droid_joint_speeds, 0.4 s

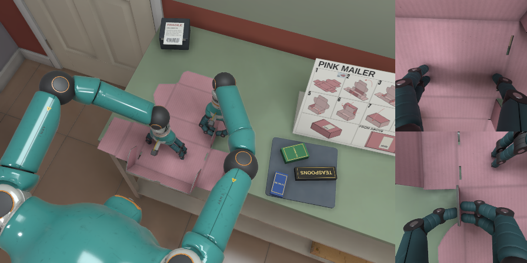R joints 93 30 -70 44 94 -99 -57, 560 -131 42, -32 1 -95, 0 100 1, 3, tips 0 -13 130, 12 7 131, -12 7 131. L joints 115 33 -110 93 101 -56 -14, 459 18 18, 1 0 -100, 3 100 0, 120, tips 0 69 146, 12 -68 147, -12 -68 147. Torso joints 448. Base. Camera 10 -302 1232, 41 17 -90, 35 -94 -2

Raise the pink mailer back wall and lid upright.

[-0.04, 0.15, 0.02, 0.34, -0.03, 0.09, 0.17, 1.00, 0.000, 0.012, -0.008, 0.000, -0.010, -0.006, 0.000, -0.007, -0.006, 0.00, 0.00, 0.00, 0.00, 0.00, 0.00, 0.00, 0.17, 0.000, 0.000, 0.000, 0.000, 0.000, 0.000, 0.000, 0.000, 0.000, 0.000, 0.000, 0.000, 0.000]
